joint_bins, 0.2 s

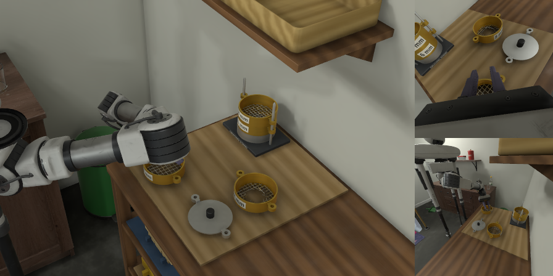R joints 16 106 -107 135 -124 104 138, 631 195 98, 73 -24 -64, -32 -95 -1, 28. Torso joints 652. Camera 554 -934 1138, 10 75 -65, 99 -13 0

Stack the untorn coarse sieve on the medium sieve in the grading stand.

121 132 119 144 136 134 154 64 128
